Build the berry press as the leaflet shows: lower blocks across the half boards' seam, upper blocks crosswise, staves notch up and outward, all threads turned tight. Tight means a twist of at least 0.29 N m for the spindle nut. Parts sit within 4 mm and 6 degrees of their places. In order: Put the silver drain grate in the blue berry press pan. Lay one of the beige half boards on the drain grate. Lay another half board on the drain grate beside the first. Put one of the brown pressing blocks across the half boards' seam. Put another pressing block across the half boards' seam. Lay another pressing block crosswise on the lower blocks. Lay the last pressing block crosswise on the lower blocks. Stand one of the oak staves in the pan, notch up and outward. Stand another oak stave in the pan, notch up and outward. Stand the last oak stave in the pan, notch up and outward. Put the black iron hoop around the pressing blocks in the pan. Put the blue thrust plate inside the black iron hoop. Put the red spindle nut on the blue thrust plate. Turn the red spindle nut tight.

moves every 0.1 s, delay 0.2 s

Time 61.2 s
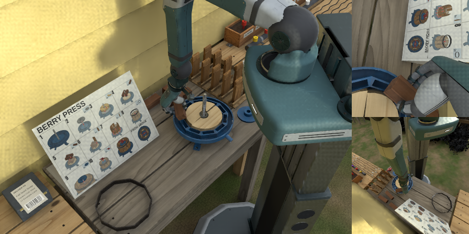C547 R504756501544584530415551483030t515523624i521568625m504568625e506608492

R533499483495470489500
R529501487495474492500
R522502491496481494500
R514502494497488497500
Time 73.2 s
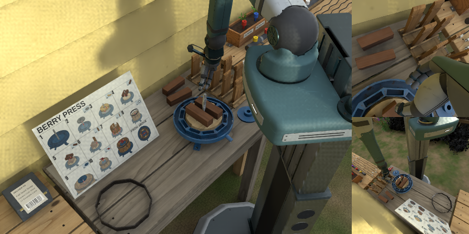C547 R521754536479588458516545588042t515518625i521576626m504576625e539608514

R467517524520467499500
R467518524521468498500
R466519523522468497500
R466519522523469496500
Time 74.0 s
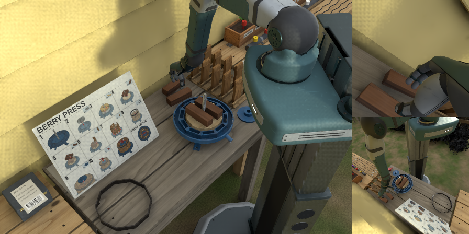C547 R497769557506599509440496580042t515518625i521576626m504576625e526633509

R486509508512489497500
R493504504506495499500
hold
hold
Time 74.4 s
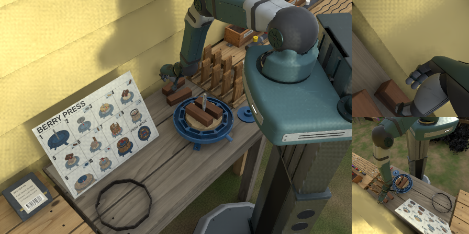C547 R491773562508596528426487566042t515518625i521576626m504576625e525642506

hold
R499509500t500498500i500501500m500502500
R499517502
R500522501i500501500
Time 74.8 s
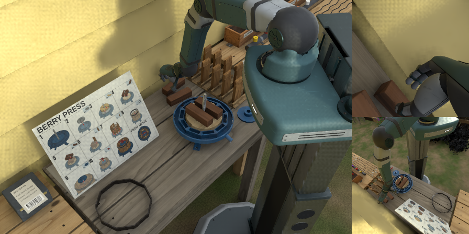C547 R490775562508595529426486566044t515517625i521576626m504577625e525643506

R500519501501500500500
R500512499
hold
hold
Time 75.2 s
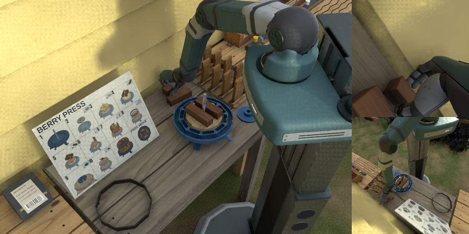C547 R490781562508595529426486566046t515516625i521577626m504577625e527652503

R500500500
Rt500506500i500494500m500495500
hold
Ri500494500m500495500
Rt500505500i500494500m500495500
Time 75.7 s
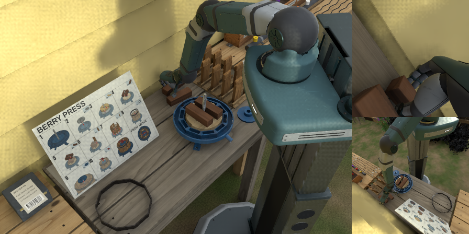C547 R490781563508595529426486566038t515520625i521572626m504574625e527652503

Ri500494500m500495500
Rt500499500i500499500m500495500
Rt501508498i499495498m500499499
Rt501516496i499491497m500498498
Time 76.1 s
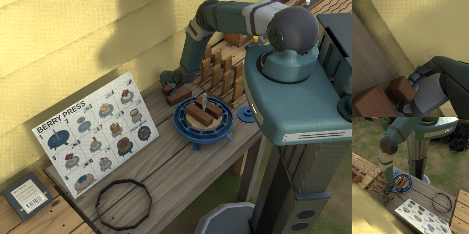C547 R490781563508595529426486566033t515521625i521569626m504570626e527652503

Rt502522494i499487496m500496498
Rm500494499
hold
Rt502519495i500486496
Rm501494498
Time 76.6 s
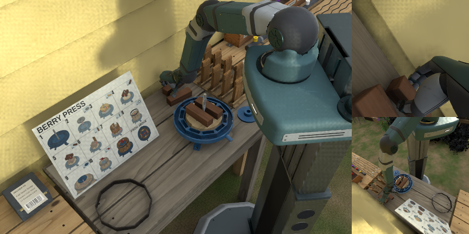C547 R490782562508595529426486566030t515524624i521568625m504570625e527652503

R500498500
R500491500
R501482498
R505469490
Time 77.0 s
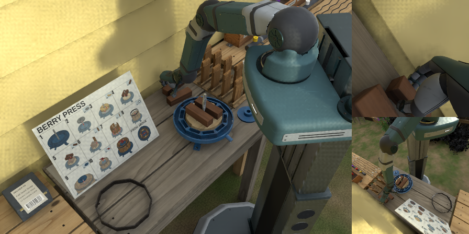C547 R490780562508595529426486566030t515524624i521568625m505569625e526651504

R512459480
R518454469
R523454461499501500500
R526455456499501501500
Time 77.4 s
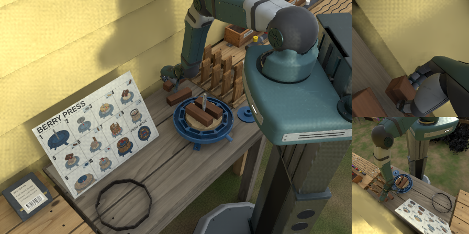C547 R493767557507595530426485566030t515524624i521568625m505569625e524632507

R528456455
R528458454
R528460453500501501500
R529462451
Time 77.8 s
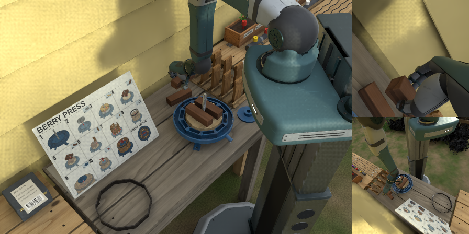C547 R505747536507595529427485567030t515524624i521568625m505569625e524611507

R530464451499501501500
R531468449
R532475447499501501500
R531488448
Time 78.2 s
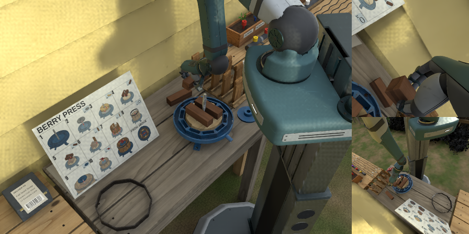C547 R516733518505596529428484568030t515524624i521568625m505569625e525600505

R528502452500501501500
R518519464500500502500
R508531477
R500535491499499501500
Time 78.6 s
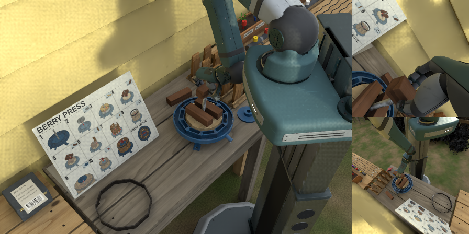C547 R527730498504596528429483568030t515524624i521568625m505569625e523612507

R497533500
R496525504
R497516504500501501500
R498507502
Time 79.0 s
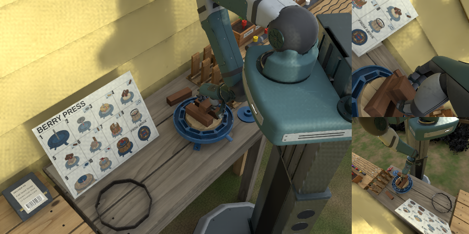C547 R527744495502596528429482568030t515524624i521568625m505569625e521626506

R500502500500500500500
hold
hold
R498501503496501498500
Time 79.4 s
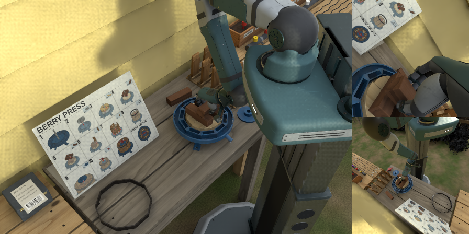C547 R527746495502596528429482568030t515524624i521568625m505569625e521628506

R497503505493501497500
R497505505493501497500
R499507503496501498500
R500508501
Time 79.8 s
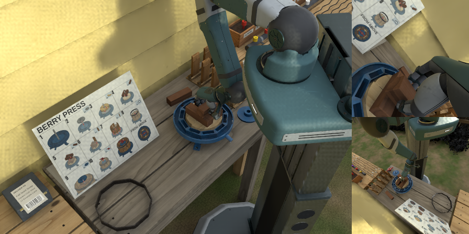C547 R526748497505598520430490570030t515524624i521568625m505569625e521623506

R500508500499500500500
R500507500
R500506500
R500504500500500500500
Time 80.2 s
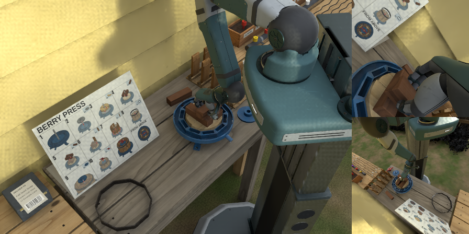C547 R526752497506598519430491571030t515524624i521568625m505569625e521625506

R500501500
hold
R500500500
Rt501515497i499490498m500496499
Rt500505499i500497499m500499499
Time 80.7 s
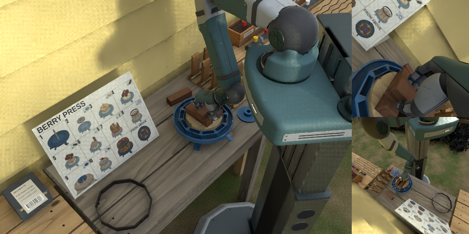C547 R526752497506598519430490571030t515524624i521568625m505569625e521626506

Rt500499500i500501500m500501500
Rt500497500i500503500m500503500
Rt500496500i500505500m500505500
Rt500490500i500512500m500510500
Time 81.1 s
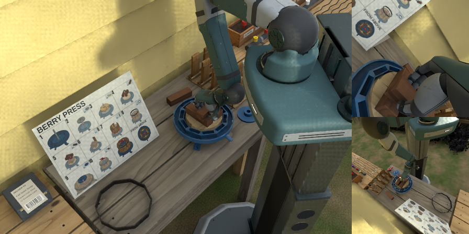C547 R526752497506598519430490571033t515522624i521569625m505570625e521626506

Rt500492500i500510500
Rt500495500i500506500
Rt500499500
hold
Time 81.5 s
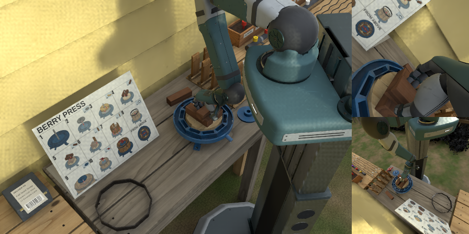C547 R526752497506598519430491571053t515513624i521581625m505581625e521626506

R500499499
R500492496500499500500
R499484494
R496479495499498500500
R491479501498498499500
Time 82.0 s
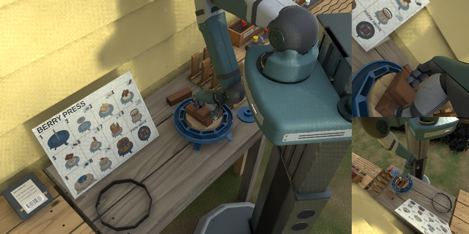C547 R525748495506598519429491570053t515513624i521581625m505581625e520624506

R480486517495499498500
R470495534492501498500
R464507546491503498500
R465518551492504498500
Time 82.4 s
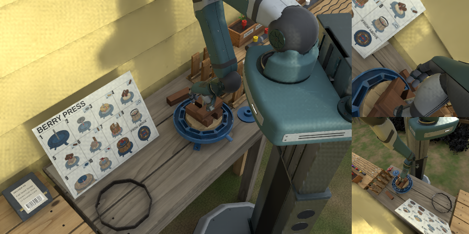C547 R516744504508599511429498570053t515513624i521581625m505581625e519609504

R469527553492505498500
R474532553492506498500
R477536551493506498500
R479538549494506498500
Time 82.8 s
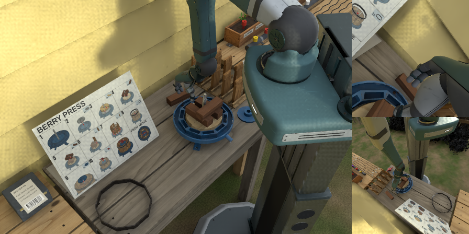C547 R504756526512599499435509575053t515513624i521581625m505581625e520611505

R482536544495505499500
R486531537496504499500
R490523527497503499500
R494515518498502500500
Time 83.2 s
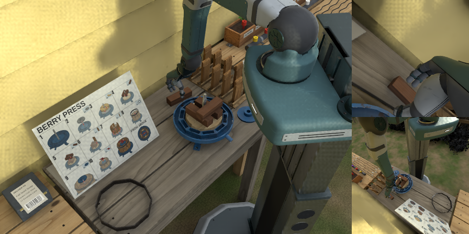C547 R497770542514598490440517579053t515513624i521581625m505581625e522627507

R497508509
hold
R500500500
hold
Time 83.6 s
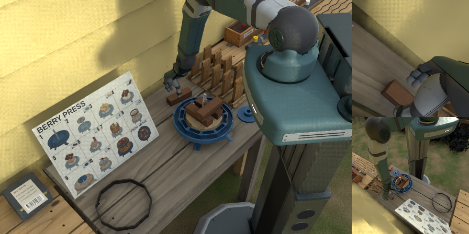C547 R496773546514598489442517579053t515513624i521581625m505581625e523633507

R500501500t500506500i500495500m500496500
R500508500
R500516500500499500500t500505500i500495500m500496500
R500521500t500504500i500495500m500496501
R500520500t500504500i500495500m500496501
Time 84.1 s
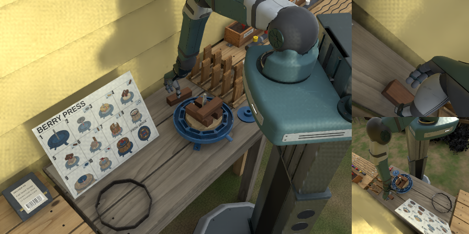C547 R496776546514598489441517579043t515518624i521576625m505577625e523636506

R500512500t500504500i500495500m499495500
Rt500504500i500495500m499494500
Rt500504500i500501500m500494500
R501500500t500499500m500495500
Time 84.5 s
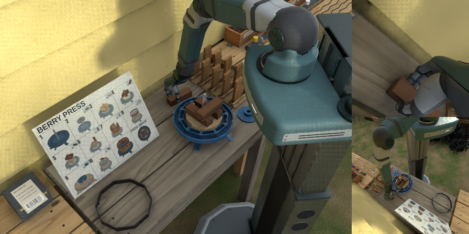C547 R496781546514598489441517579034t515522625i521570626m504570626e524642505

R501500500500500500500t500507499i499495499m500498499
Rt501515497i499489498m500496498
R500500500t501522494i499486496m500495497
Ri500488497
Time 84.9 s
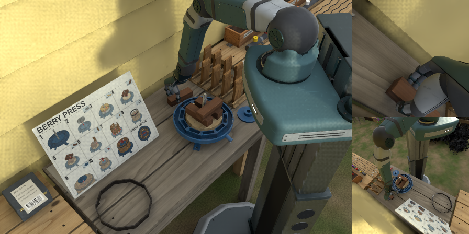C547 R496782546514598489441517579031t515523625i521569625m504569625e524642505

Ri500487497m501493498
hold
R500498500
R500491500
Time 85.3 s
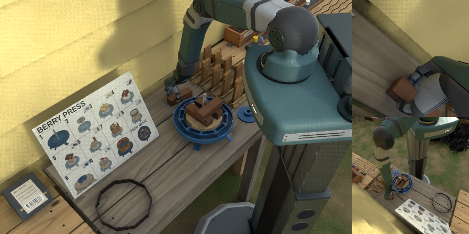C547 R496781546514598489441517579030t515524624i521569625m504570625e524642505

R500480498
R505466488500499499500
R511455476499497498500
R516450464499495498500
